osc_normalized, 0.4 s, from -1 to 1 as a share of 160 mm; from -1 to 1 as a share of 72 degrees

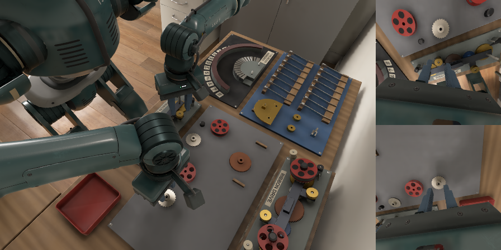R 472 -164 57, 0 0 -100, -1 -100 0, 27. L 365 40 59, 0 0 -100, -57 -82 0, 32. Base. Camera 604 -290 550, -31 49 -81, 82 57 2

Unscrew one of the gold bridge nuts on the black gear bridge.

[0.000, 0.000, 0.000, 0.000, 0.000, 0.000, 0.51, -0.007, -0.003, -0.090, 0.000, 0.001, -0.170, 0.42, 0.000, 0.000, 0.000]
